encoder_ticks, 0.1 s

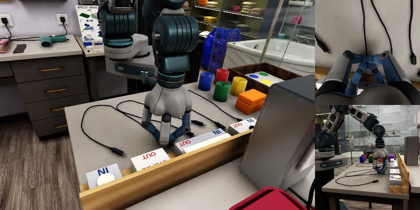R joints -1 -41 31 103 1 46 -58, 523 267 19, 0 -1 -100, -16 99 -1, 6, tips 0 -11 153, 9 0 153, 0 14 155, -14 0 155. Torso joints 576. Base. Camera 908 334 360, -83 -20 -53, -26 96 5
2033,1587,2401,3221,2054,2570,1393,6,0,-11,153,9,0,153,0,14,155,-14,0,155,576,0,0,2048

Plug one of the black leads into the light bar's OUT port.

2033,1589,2395,3219,2050,2578,1397,0,0,3,144,-13,0,136,0,-14,135,14,0,135,576,0,0,2048
